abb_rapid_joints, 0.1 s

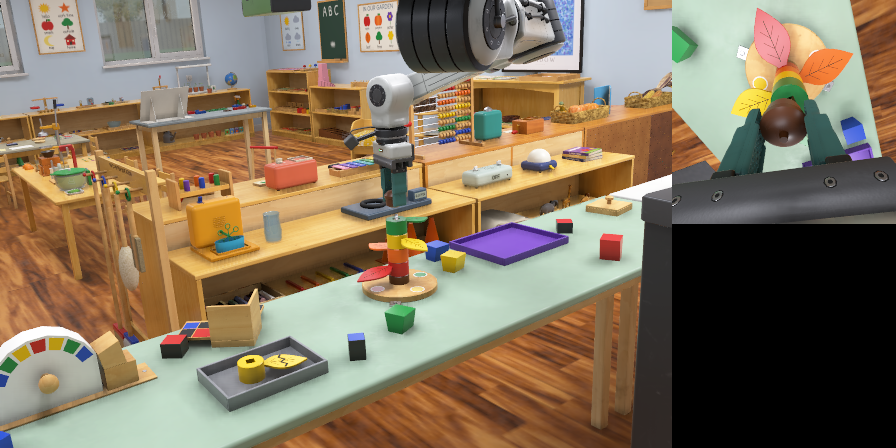R joints 64 89 -109 79 -88 71 -68, 818 -212 1013, 0 0 -100, 99 -13 0, 40. Torso joints 565. Base. Camera -352 521 1368, 86 -43 -28, -47 -88 -7
MoveAbsJ [63.9,88.6,-109.3,79.0,-87.7,70.9,-67.8], vmax, fine, tool0;
g_MoveTo 40.2;
Set_torso [565.0];
Set_base [0.0,0.0,0.0];

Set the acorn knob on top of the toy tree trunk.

MoveAbsJ [63.6,87.3,-109.8,77.1,-88.3,69.8,-71.2], vmax, fine, tool0;
g_MoveTo 1.3;
Set_base [0.0,0.1,0.0];
